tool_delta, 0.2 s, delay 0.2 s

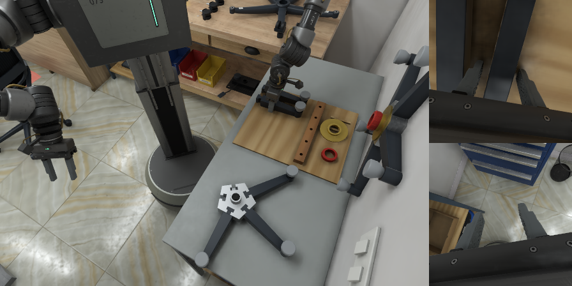R -533 711 361, 2 82 -57, -100 0 -3, 56. L 201 858 753, 0 100 0, -46 0 -89, 54. Camera 884, -6 83 55, 100 7 0

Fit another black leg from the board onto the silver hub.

R500500500 L500500500500500500466
